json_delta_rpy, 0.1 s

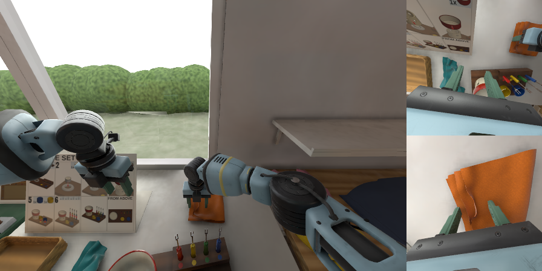R 574 24 20, 0 -1 -100, -1 -100 1, 62. L 466 247 244, 11 0 -99, -10 -99 -1, 49. Base. Head 0 29. Camera 192 0 577, 88 0 -48, 0 -100 0

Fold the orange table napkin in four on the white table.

{"right": {"position": {"x": 0.1, "y": 5.4, "z": 0.1}, "grip": 0.59}}
